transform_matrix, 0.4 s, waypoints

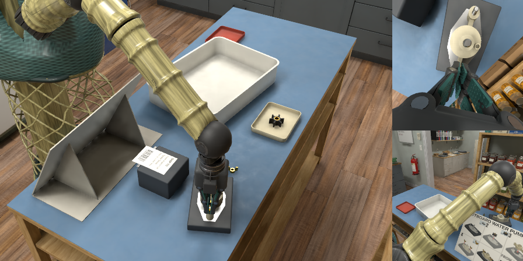R 736 -769 93, 0 0 -100, 100 2 0, 3. Base. Camera 799 -1484 989, -11 74 -67, 99 15 0
matrix: -0.017 1.000 -0.001 0.736 1.000 0.017 0.000 -0.769 0.000 -0.001 -1.000 0.093; gripper: 0.003
base: 0.000 0.000 0.000

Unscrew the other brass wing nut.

matrix: -0.015 1.000 -0.001 0.736 1.000 0.015 0.008 -0.768 0.008 -0.001 -1.000 0.093; gripper: 0.031
